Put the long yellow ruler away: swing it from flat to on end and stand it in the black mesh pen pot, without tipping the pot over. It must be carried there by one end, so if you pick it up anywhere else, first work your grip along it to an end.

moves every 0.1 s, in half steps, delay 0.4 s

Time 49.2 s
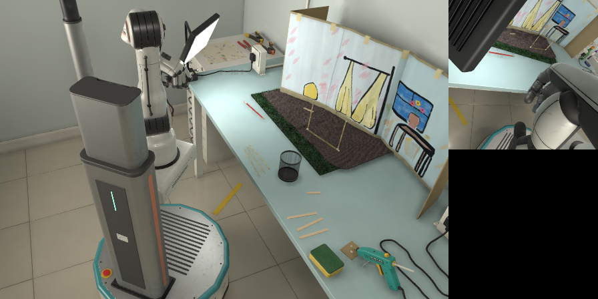C541 R452731621502600503599499486025t523534654i523600656m509562606r486557593l470556585e445624529

R502500496
hold
hold
hold
R500502500
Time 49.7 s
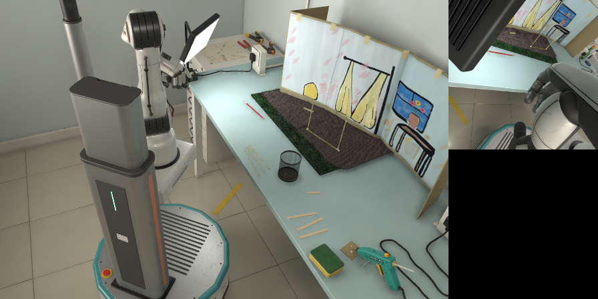C541 R451731621501600503599499486025t523534654i523600656m509562606r486557593l470556585e446624528

R500508500e500508498
R500516500e500518496
R502524498e500528496
R502530500e500534496
R502540500e500540498
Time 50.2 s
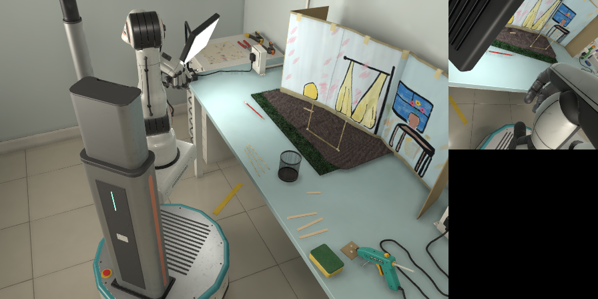C541 R451731621501600503599499486025t523534654i523600656m509562606r486557593l470556585e446625528

R500548500e500542500
R500554498e500542504
R500552498e500542502
R502546500e500542500
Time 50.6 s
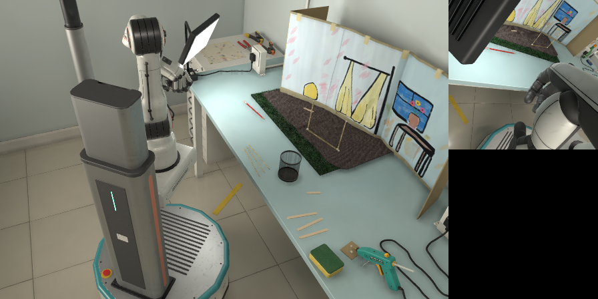C541 R452738621501600503599500486025t523534654i523600656m509562606r486557593l470556585e446632528

R502540500e500542498
R502540498e500542496
R500540498e500542496
R500538500e500542498
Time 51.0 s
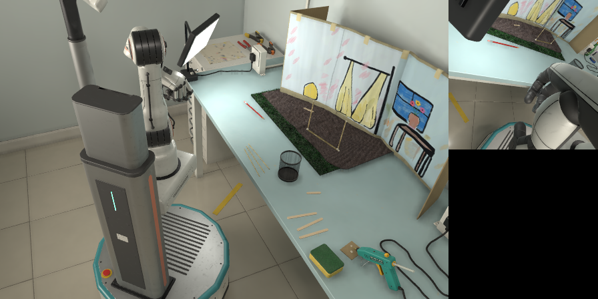C541 R451748621501600503599499486025t523534654i523600656m509562606r486557593l470556585e445639529

R500540500e500542498
R502544500e500544498
R502544500e500544498
R500544500e500544498
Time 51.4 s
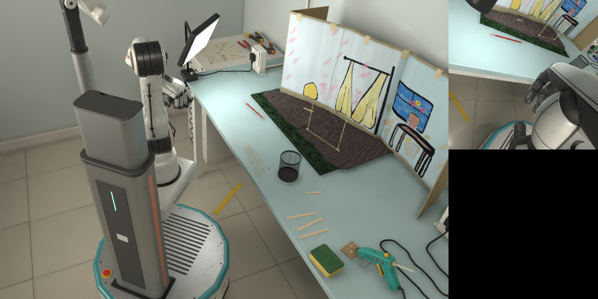C541 R451758621501600503599499486025t523534654i523600656m509562606r486557593l470556585e445651529

R500544498e500544498
R500540498e500542496
R502540500e500542498
R502542500e500542498
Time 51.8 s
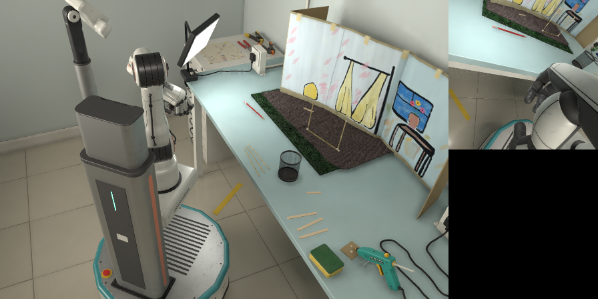C541 R452768621501600503599499486025t523534654i523600656m509562606r486557593l470556585e445661529

R500542500e500542498
R500544500e500544498
R500544500e500544498
R502542498e500544496
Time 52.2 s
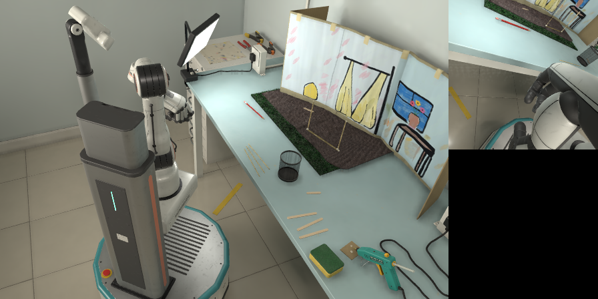C541 R452777621501600503599499486025t523534654i523600656m509562606r486557593l470556585e445670529

R502542498e500542496
R500544500e500542498
R500544500e500544500
R500538500e500544496
